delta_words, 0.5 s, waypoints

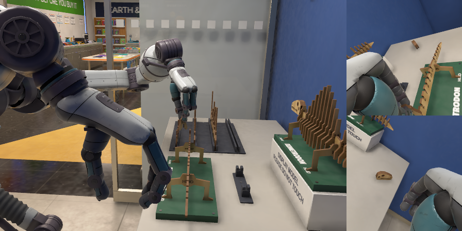R -73 240 404, 0 100 -1, 100 0 -7, 50, tips 22 23 153, 30 93 155, 6 94 154. L 40 275 953, 4 100 -6, -56 7 82, 0, tips 21 -46 153, 25 -68 155, 9 -56 79. Base. Camera 489, 0 28 96, 100 -1 0

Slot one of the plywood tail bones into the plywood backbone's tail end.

R right 0 tipaway 0 open 1t500500500i500500500m500500500 L right 1 down 7 near 195 tipnear 1 cw 25 open 1t501493498i501507498m500501501 B500500500
